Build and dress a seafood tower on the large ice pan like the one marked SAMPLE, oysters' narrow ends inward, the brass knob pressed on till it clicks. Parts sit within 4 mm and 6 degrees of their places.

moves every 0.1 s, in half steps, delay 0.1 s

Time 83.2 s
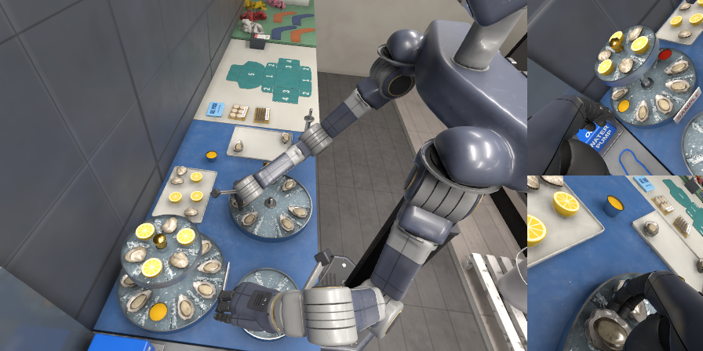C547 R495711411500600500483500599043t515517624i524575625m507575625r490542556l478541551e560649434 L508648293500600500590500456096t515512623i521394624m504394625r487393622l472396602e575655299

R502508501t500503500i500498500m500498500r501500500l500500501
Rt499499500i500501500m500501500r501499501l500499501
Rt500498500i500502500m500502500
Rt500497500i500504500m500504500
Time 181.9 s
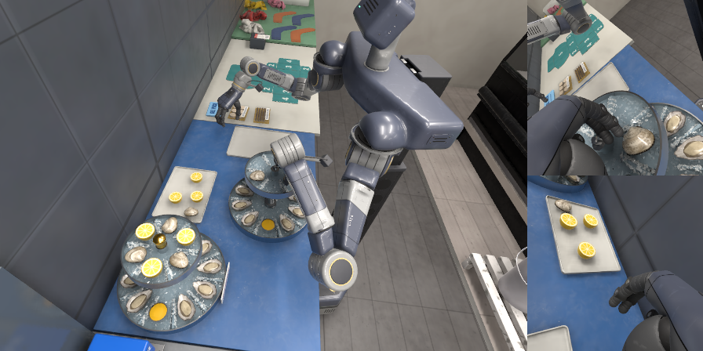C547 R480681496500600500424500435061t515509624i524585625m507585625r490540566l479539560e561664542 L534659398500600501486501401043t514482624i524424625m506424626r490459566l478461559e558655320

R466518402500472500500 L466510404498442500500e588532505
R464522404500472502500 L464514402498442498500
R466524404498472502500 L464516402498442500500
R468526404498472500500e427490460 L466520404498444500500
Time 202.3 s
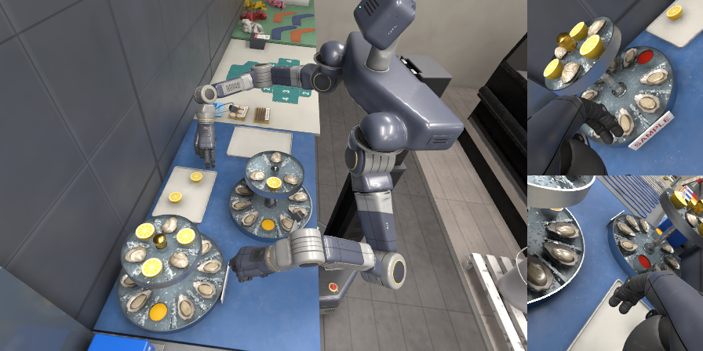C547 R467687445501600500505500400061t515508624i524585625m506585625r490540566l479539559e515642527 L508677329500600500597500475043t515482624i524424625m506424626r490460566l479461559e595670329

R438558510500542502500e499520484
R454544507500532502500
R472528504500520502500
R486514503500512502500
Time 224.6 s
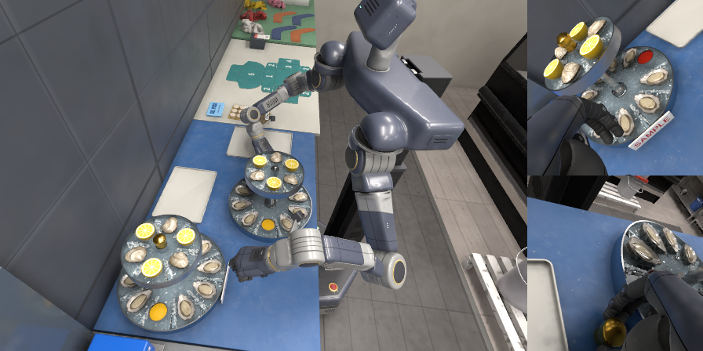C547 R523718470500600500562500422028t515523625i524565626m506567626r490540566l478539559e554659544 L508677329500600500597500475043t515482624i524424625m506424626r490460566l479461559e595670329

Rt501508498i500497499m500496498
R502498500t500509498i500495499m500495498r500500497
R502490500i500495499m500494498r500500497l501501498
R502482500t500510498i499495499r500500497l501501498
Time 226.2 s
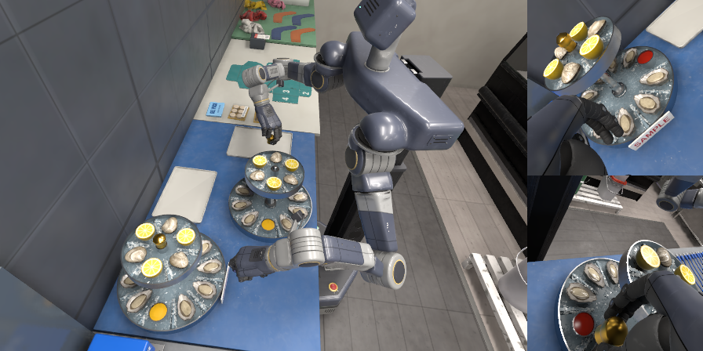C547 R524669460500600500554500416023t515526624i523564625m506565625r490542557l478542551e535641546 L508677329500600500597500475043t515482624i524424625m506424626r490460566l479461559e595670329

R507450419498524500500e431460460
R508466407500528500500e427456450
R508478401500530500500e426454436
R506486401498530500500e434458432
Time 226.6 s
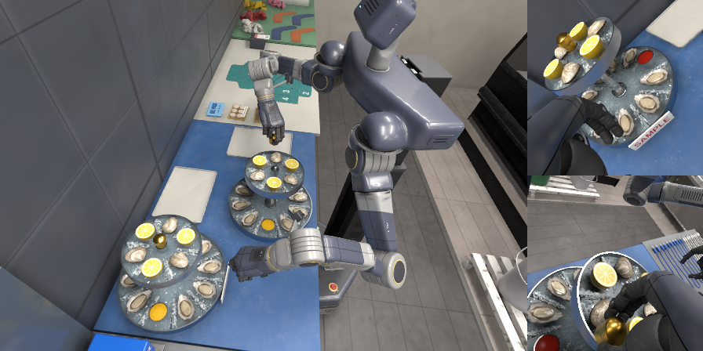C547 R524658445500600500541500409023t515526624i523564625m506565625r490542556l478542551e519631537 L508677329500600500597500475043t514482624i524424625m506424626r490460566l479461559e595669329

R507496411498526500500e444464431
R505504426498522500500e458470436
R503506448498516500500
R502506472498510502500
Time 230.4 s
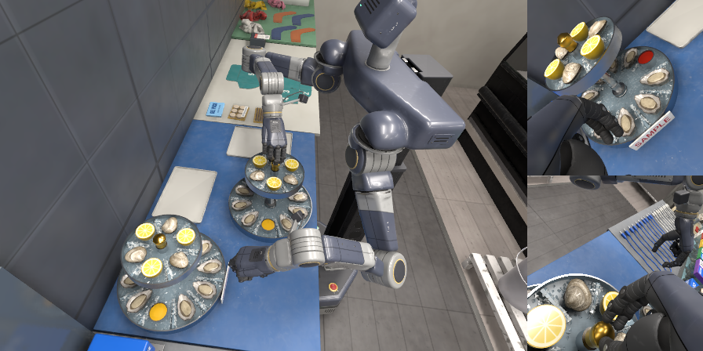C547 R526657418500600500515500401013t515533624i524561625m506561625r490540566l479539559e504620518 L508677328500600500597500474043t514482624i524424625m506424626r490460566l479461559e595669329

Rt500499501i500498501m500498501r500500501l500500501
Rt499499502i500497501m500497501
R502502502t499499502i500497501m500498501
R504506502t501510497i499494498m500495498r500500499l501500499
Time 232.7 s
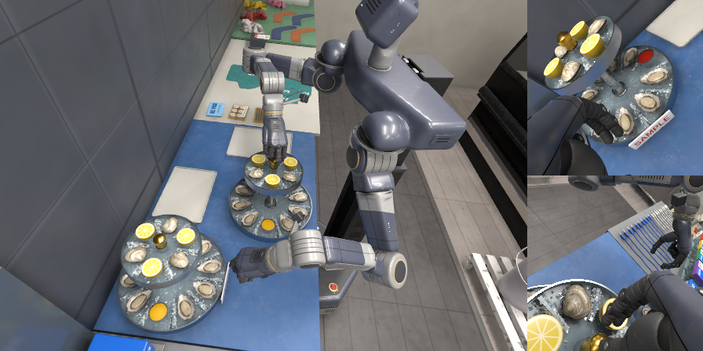C547 R526656417500600499515500401015t514532627i524557625m507567630r490540566l479539559e504621518 L508678328500600500597500475043t514482624i524424625m506424626r490460566l479461559e595669329

Rt501485497i500517500m499508497
R504496502t502506498m500508498
R504498498t502515499
R502502498t501513499
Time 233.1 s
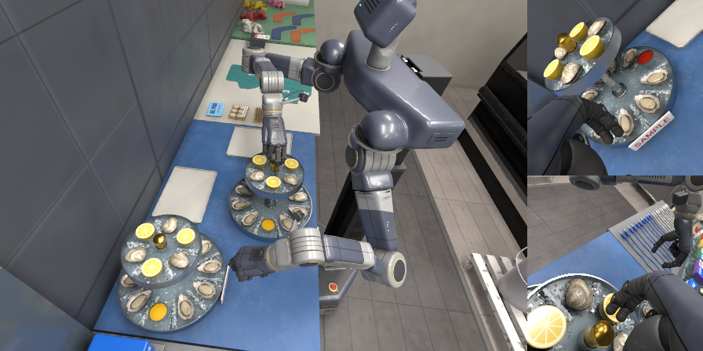C547 R526656418500600500515500401049t514510625i524574625m506574625r490540566l479539559e504621518 L508677329500600500597500474043t515482624i524424625m506424626r490460566l479461559e595669329

R502506500
R502510502
R502514504
R502516504
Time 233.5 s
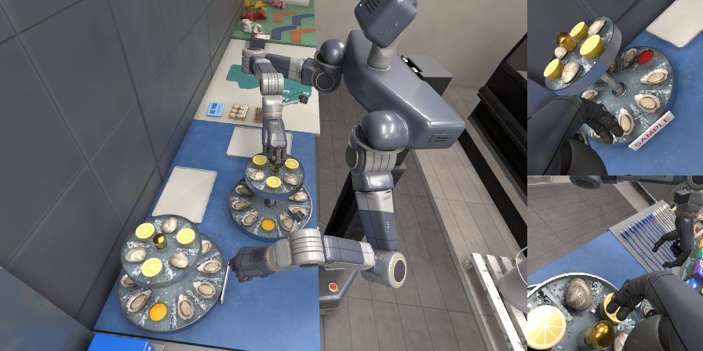C547 R526658418500600500515500401040t515519624i524574625m507574625r490540566l479539559e504622517 L508677329500600500597500475043t515482624i524424625m506424626r490460566l479461559e595669329

R502518502
R502516502
R502514502t500503500i500496500m500496500
R502510502t500504500i500495500m500495500
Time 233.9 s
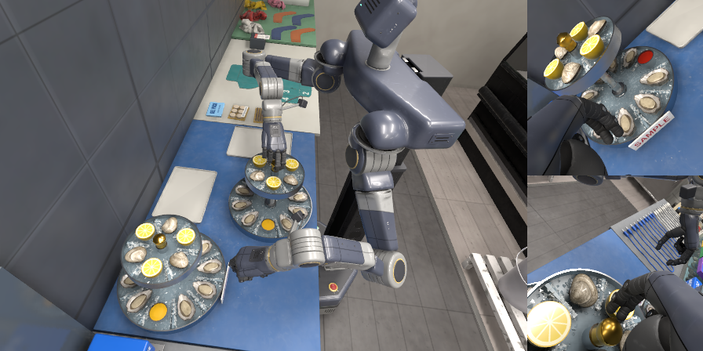C547 R526661418500600500515500401040t515519624i524574625m507574625r490540566l479539559e505624518 L508677329500600500597500475043t514482624i524424625m506424626r490460566l479461559e595669329

Rt500504500i500495500m500495500e500496502
Rt500504500i500495500m500495500
Rt500504500i500495500m499500500
Rt500504500i500495500m500501500
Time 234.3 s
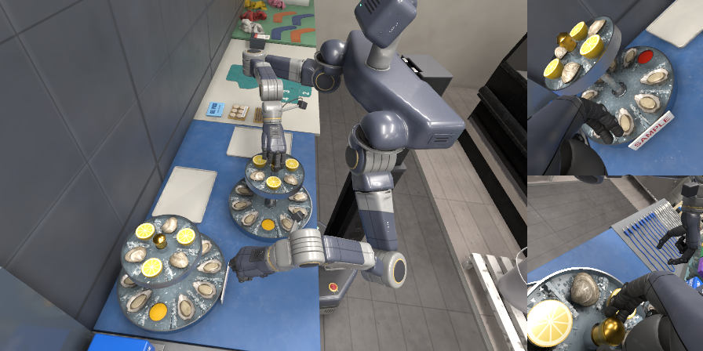C547 R526663418500600500515500401029t515524624i524568625m507569625r490540566l479539559e505624518 L508677329500600500597500475043t514482624i524424625m506424626r490460566l479461559e595669329

Rt500504500i500497500
Rt500499500i500498500m500499500
Rt500502499i499497499r500500499l500500499
R500498502r500500498l500500498
R500494502t500503499i499497499m500498499
R502492502r500500498
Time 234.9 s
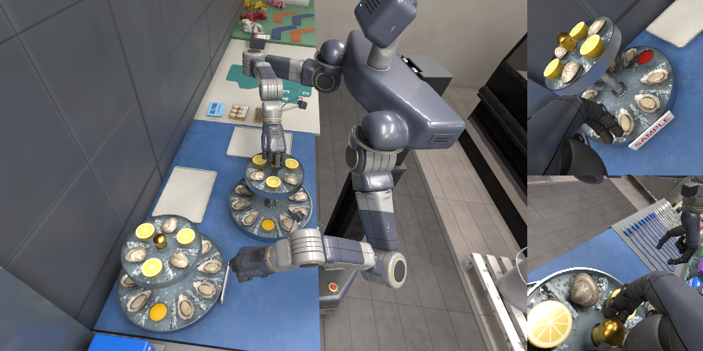C547 R526662418500600500515500401027t515526624i524566626m506569625r490540564l478539558e505624518 L508677329500600500597500475043t515482624i524424625m506424626r490460566l479461559e595669329

R502490502t500503500l500501499
Rm500499500
hold
hold
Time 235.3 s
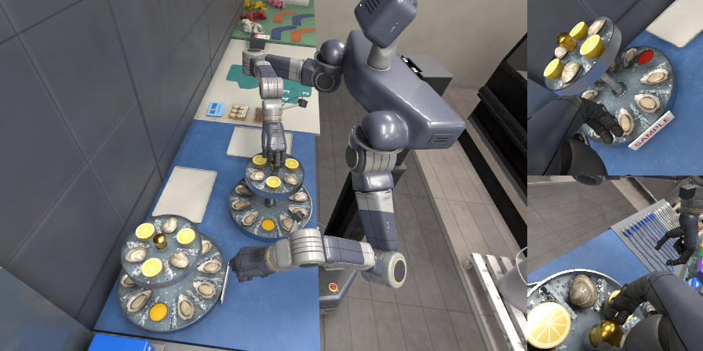C547 R526661418500600500515500401025t515526624i524566626m506568625r490540563l478540557e505623518 L508677329500600500597500475043t515482624i524424625m506424626r490460566l479461559e595669329

hold
R502492502t500501500i500498500
R502482504t500500499i500500501m500500499
R499472510500502500500t500498500i500502500m500502500
R495466520500506500500t500496500i500504499m500504500
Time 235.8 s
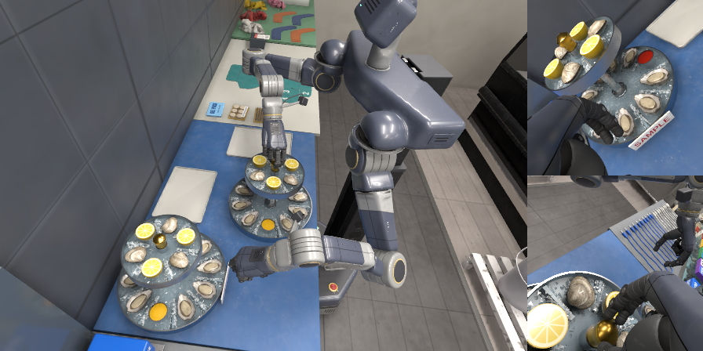C547 R526659418500600500515500401025t515527624i524566626m506568624r490540563l478540557e504623518 L508678329500600500597500475043t514482624i524424625m506424626r490460566l479461559e595669329

R490468541500512500500t500491500i500511499m500508500r500500502l500500501
R484478561500520500500i500509500m500506500e538492562
R477492580500528500500t500495500r500500502l501499502e559500584
R472502594500532500500l501500501e580516593
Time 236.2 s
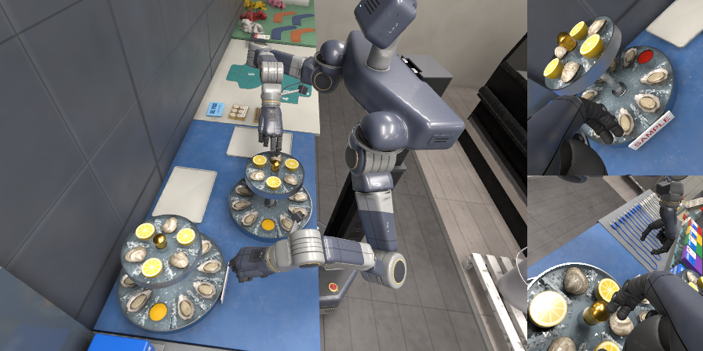C547 R523653426500600500505500400041t515519624i524575625m506575625r490540564l478540558e509620527 L508678328500600500597500475043t515482624i524424625m506424626r490460566l479461559e595669329

R468510598500534500500r500500501l500500501e596524594
R468514598500534500500l500500501
R468514598502534500500
R468516598502534500500
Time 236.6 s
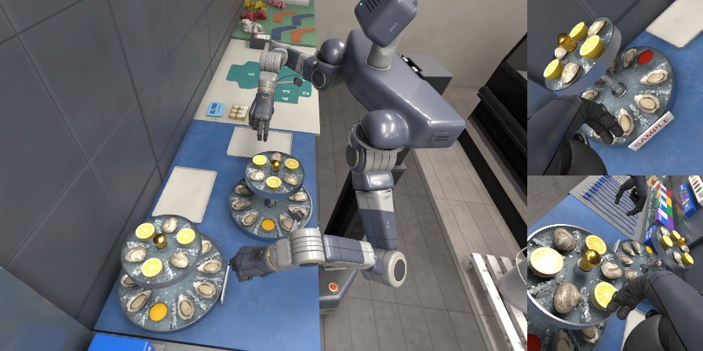C547 R515655450500600499476499403044t515517624i524576626m506576625r490540566l478539559e530625547 L508677329500600500597500475043t514482624i524424625m506424626r490460566l479461559e595669329

R468518596502534500500e609526541
R468518596500534500500e606520528
R468520596500532500500e599522518
R470524596502532500500e589524509
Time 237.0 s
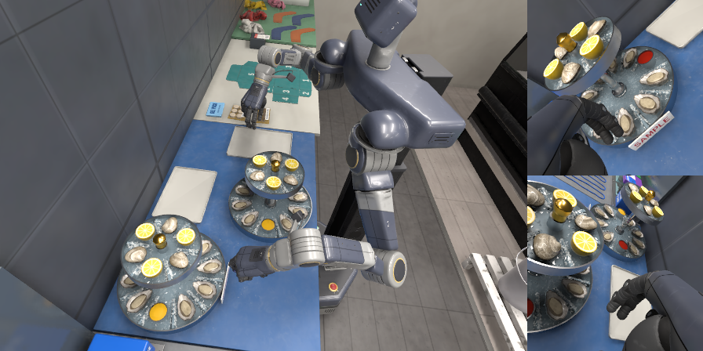C547 R507659471500600499452499412044t515517624i524576626m506576625r490540566l479539559e555632556 L508677329500600500597500475043t514482624i524424625m506424626r490460566l479461559e595669329

R470526594502534500500e578522501
R468528594502534500500e568520496
R468530594500532500500e560518492
R470530592500532500500e550516491
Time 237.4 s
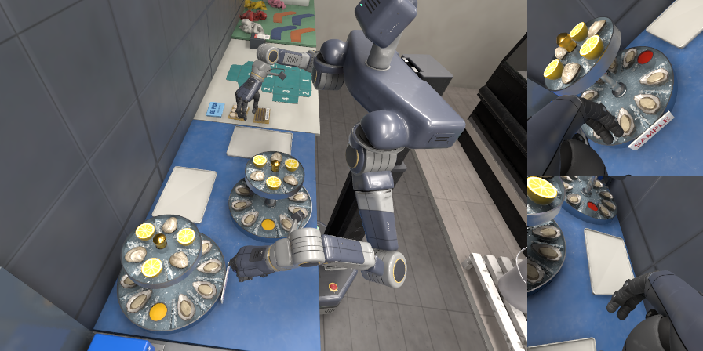C547 R500665493500600500431500428044t515517624i524576626m506576625r490540566l479539559e574637557 L508677329500600500597500474043t515482624i524424625m506424626r490460566l479461559e595669329

R470532592502532502500e539516490
R471532590502532502500e531514490
R475530582500530500500e522512493
R478526567500524500500
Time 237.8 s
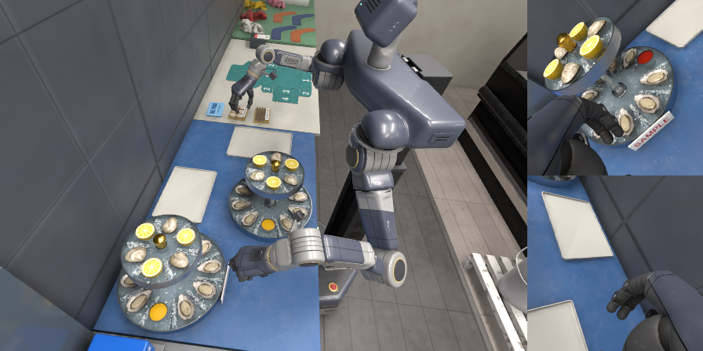C547 R494672511500600500417500444044t515517624i524576626m506576625r490540566l479539559e583641555 L508677329500600500597500475043t514482624i524424625m506424626r490460566l479461559e595669329

R485516547502516502500
R492508529502510502500
R499504512
R500500502500502500500
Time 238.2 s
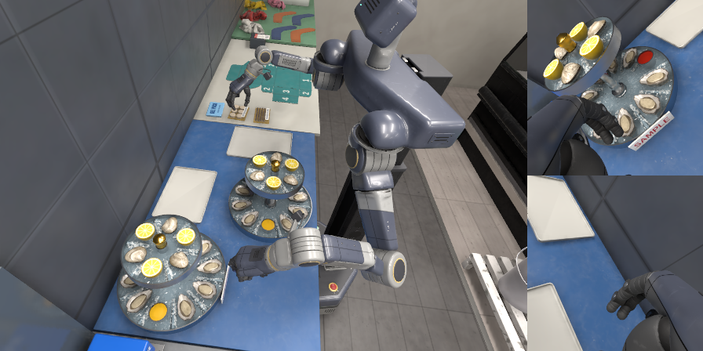C547 R490677522500600500410500457044t515517624i524576626m506576625r490540566l479539560e585643553 L508677329500600500597500475043t515482624i524424625m506424626r490460566l479461559e595669329

hold
hold
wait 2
R504498498
hold
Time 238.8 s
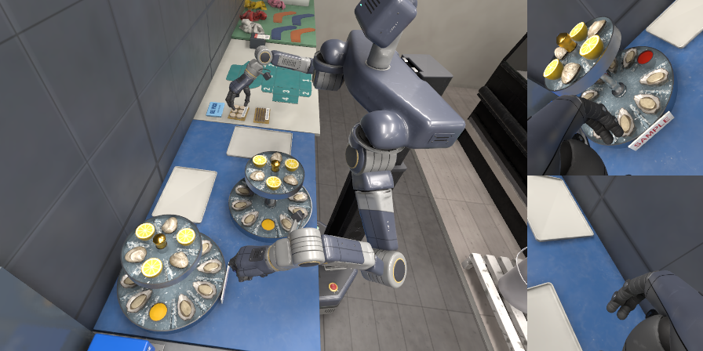C547 R490676522500600500410500457044t515517624i524576626m506576625r490540566l479539560e585643553 L508677329500600500597500475043t515482624i524424625m506424626r490460566l479461559e595669329

R502498498
hold
hold
hold
R505496490500494500500
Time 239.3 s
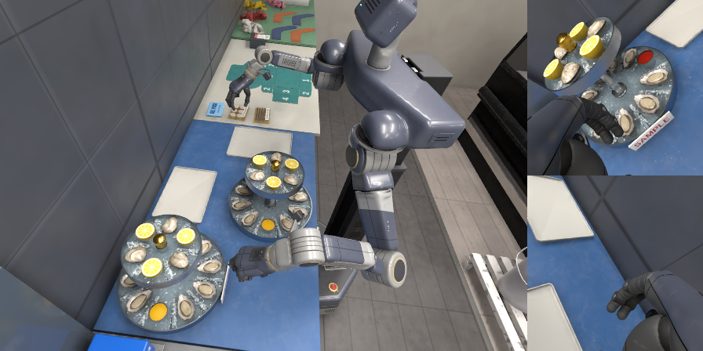C547 R490676522500600500410500457044t515517624i524576626m506576625r490540566l479539560e585643554 L508677329500600500597500475043t515482624i524424625m506424626r490460566l479461559e595669329

R511492477500486500500t500496501i500504500m500505501
R515486455500472500500t500493501i500508500m500508501
R520480435500460500500t500494500e479486509
R525474418500452500500
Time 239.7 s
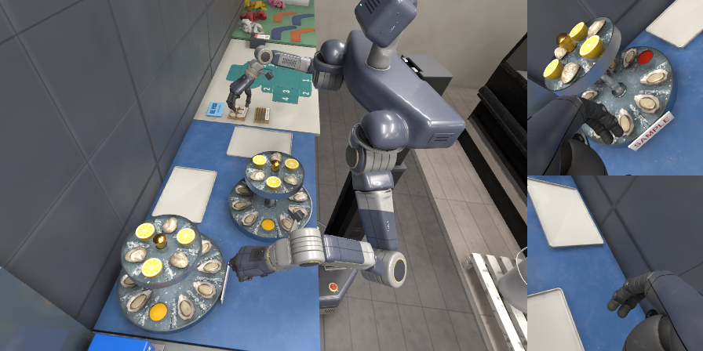C547 R491675516500600500415500447052t515513625i524580626m506581626r490540566l479539560e584643554 L508677329500600500597500475043t515482624i524424625m506424626r490460566l479461559e595669329

R528472408500444500500i500501500
R528474404500440500500
R528474402500442500500e426484507
R530474402500442500500e418480503
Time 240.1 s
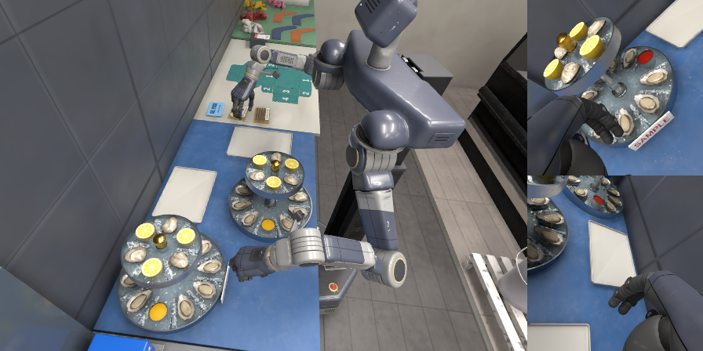C547 R497669497500600500444500417058t515510624i524584626m506584626r490540566l479539560e573640556 L508677329500600500597500475043t514482624i524424625m506424626r490460566l479461559e595669329

R530474404498440500500e409484494
R530476404498440498500e399484484
R530476402500442498500e388480473
R528476402500442500500e383480461
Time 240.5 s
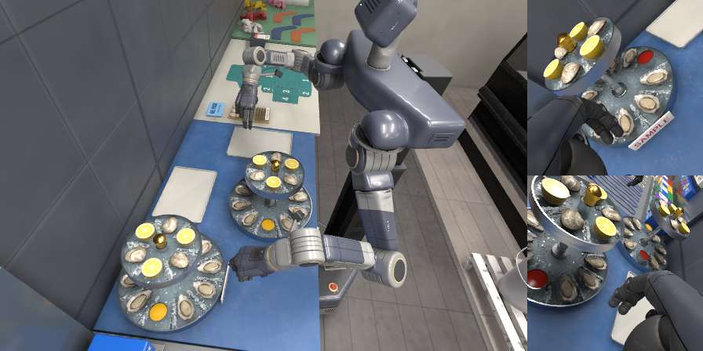C547 R503663475500600500488500401058t515510624i524584626m506584626r490540566l479539560e553636555 L508677329500600500597500475043t515482624i524424625m506424626r490460566l479461559e595669329

R530476402498442500500e385480447
R530476402498440500500e386478433
R530476404500440500500e387476415
R530476402500442500500e394478398
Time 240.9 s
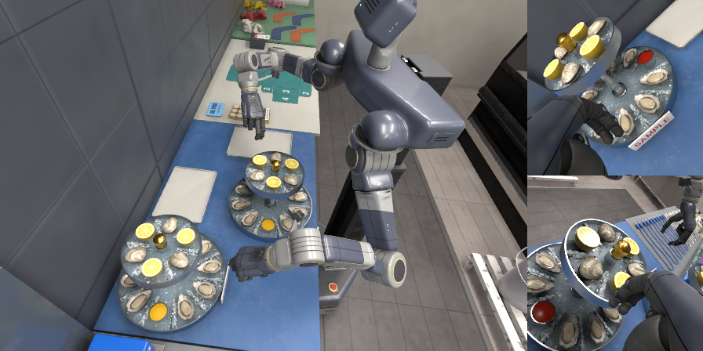C547 R508659455500600500527500404058t515510624i524584626m506584626r490540566l479539560e526630543 L508677329500600500597500475043t515482624i524424625m506424626r490460566l479461559e595669329

R530478402498442500500e407478390
R530482402498440500500e420482379
R532490402500440500500e434484368
R532500402500440500500e449488363
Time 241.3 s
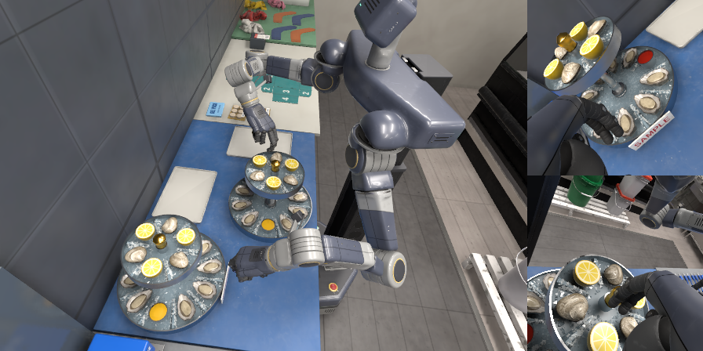C547 R515654431500600500572500430058t515510624i524584626m506584626r490540566l479539560e505625518 L508677329500600500597500475043t515482624i524424625m506424626r490460566l479461559e595669329

R530508406498442500500e466488364
R529512414498448500500
R524512428500456500500
R517510453500468500500
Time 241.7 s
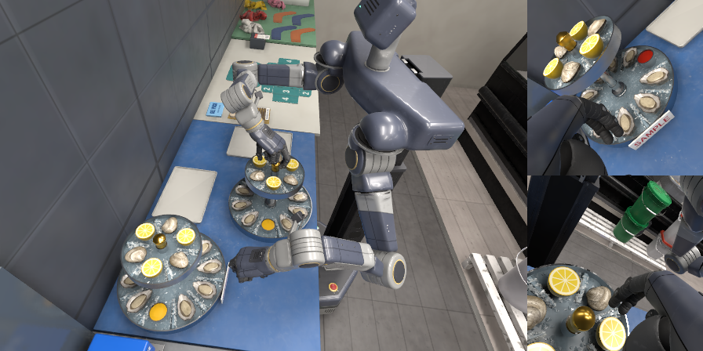C547 R521655409500600500595500468058t515510624i524584626m506584626r490540566l479539560e497623488 L508678328500600500597500475043t515482624i524424625m506424626r490460566l479461559e595670329

R512508473498482502500
R507504490498492502500
hold
hold
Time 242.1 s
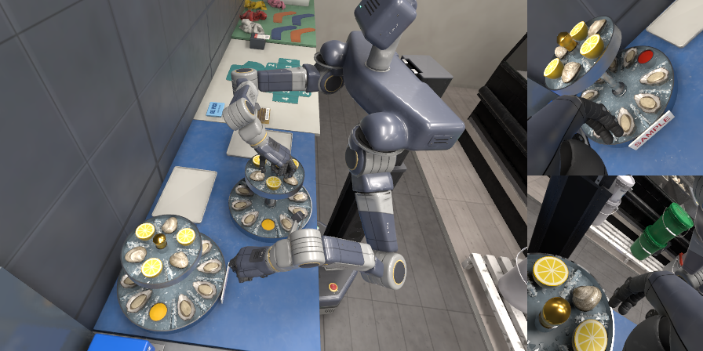C547 R524657401500600500599500484058t515510624i524584626m506584626r490540566l479539560e497623476 L508678328500600500597500475043t514482624i524424625m506424626r490460566l479461559e595669329

hold
hold
hold
R500498504
R500498506
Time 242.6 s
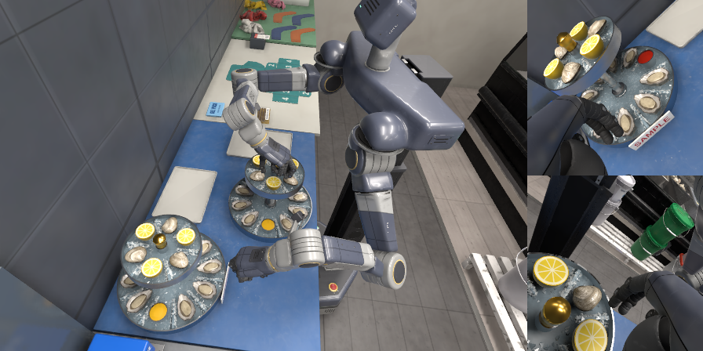C547 R524657401500600500599500484058t515510624i524584626m506584626r490540566l479539560e497623476 L508678328500600500597500475043t515482624i524424625m506424626r490460566l479461559e595669329

hold
hold
hold
R504522502e500506506
R506544504
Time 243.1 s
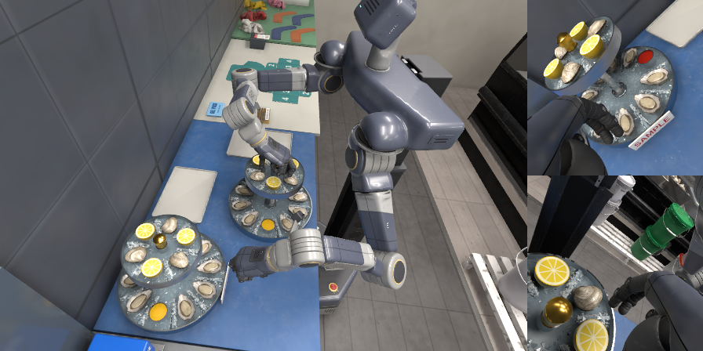C547 R524657402500600500599500484058t515510624i524584626m506584626r490540566l479539560e497623476 L508678329500600500597500475043t515482624i524424625m506424626r490460566l479461559e595669329

R504546504
R502538504
R500526502
R502516502t500505500i500496500m500495500
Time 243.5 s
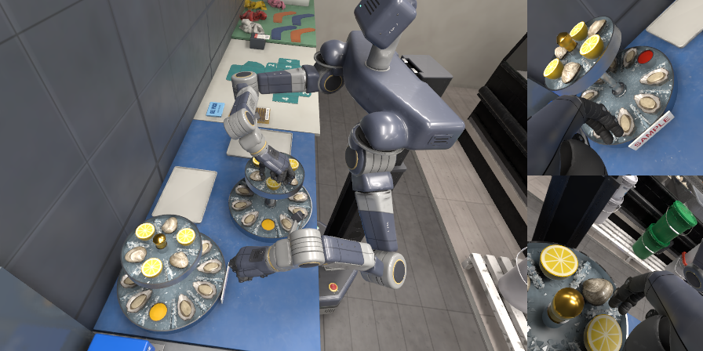C547 R524666402500600500599500484058t515510624i524584626m506584626r490540566l479539560e498627477 L508678329500600500597500475043t514482624i524424625m506424626r490460566l479461559e595669329

R502508502
R502504502t500505500i500495500m500494500
R502502502t500504500i500495500m500494500
R502502502t500504500i500495500m500494500
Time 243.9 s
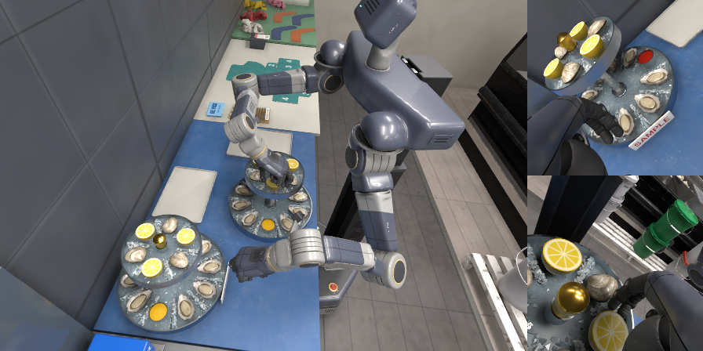C547 R524669402500600500599500484049t515515624i524580626m506579626r490540566l479539560e498629477 L508678328500600500597500475043t514482624i524424625m506424626r490460566l479461559e595669329

R502502504t500499500i500495500m500499500
R502502504i500494500m500500499
Ri500494500
Rt500506499i500499499m500497499
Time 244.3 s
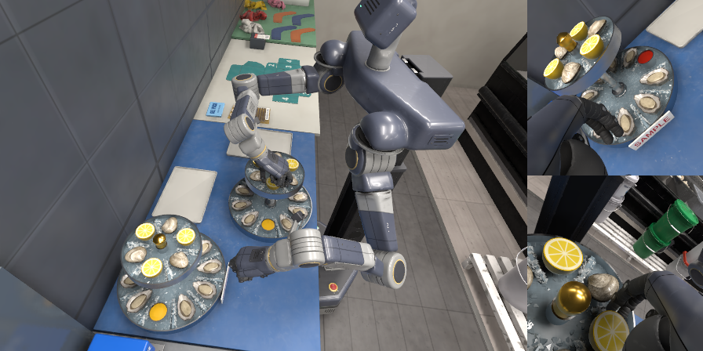C547 R524669402500600500599500484045t515515624i524574626m506575626r490540566l479539560e498629477 L508678329500600500597500475043t515482624i524424625m506424626r490460566l479461559e595669329

Rt501511499i500499499m500494499r500500498l500500498
Rt501513498i499498499m500494499r500500497l501500497
Rt501510499i499496499r500500497
R502496502t501510499i499495499m500494499r500500497l501501497
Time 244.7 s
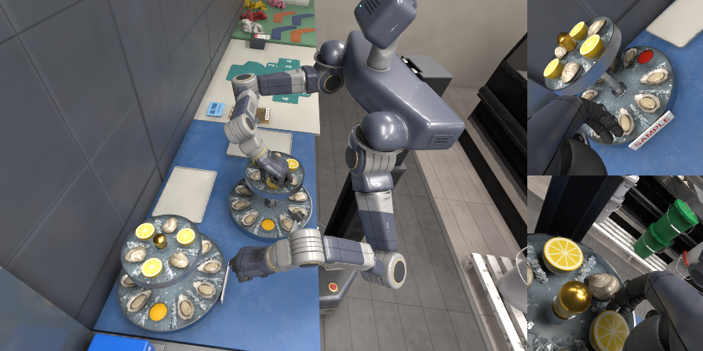C547 R524670402500600500599500484041t515517624i524574625m506574625r490540564l479539558e498629477 L508678329500600500597500475043t515482624i524424625m506424626r490460566l479461559e595669329

R502492502r500500497
R504494498r500500497l500500498
R504498496t500510499r500500497l500500498
R504500498
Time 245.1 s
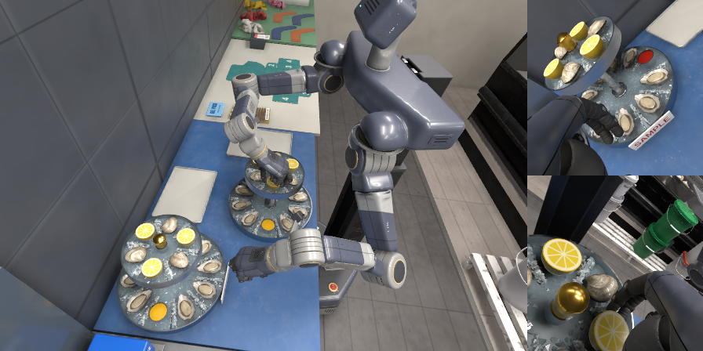C547 R524669402500600500599500484040t516518624i523573625m506573625r490540560l479540555e498629477 L508678329500600500597500475043t515482624i524424625m506424626r490460566l479461559e595669329

R502502500t500507499i500497500m500496499l500500499
R502504502t500502500i500499500m500499500r500500501l500500501
Rt500499500i500501500m500501500
Rt500498500i500502500m500502500
